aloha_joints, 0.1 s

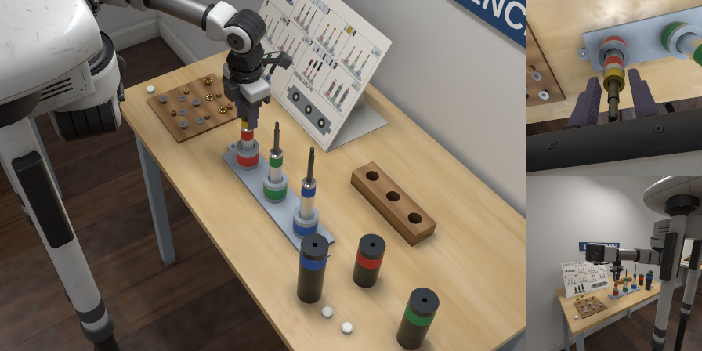R joints -75 93 94 135 91 84 119, 577 42 155, 1 0 -100, 1 -100 0, 34. Torso joints 663. Base. Camera 67 -784 1074, 37 55 -75, 83 -55 0
[-1.303, 1.631, 1.642, 2.363, 1.585, 1.475, 2.078, 0.31, 0.663, 0.000, 0.000, 0.000]

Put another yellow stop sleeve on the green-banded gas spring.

[-1.304, 1.638, 1.627, 2.364, 1.570, 1.480, 2.079, 0.31, 0.663, 0.000, 0.000, 0.000]
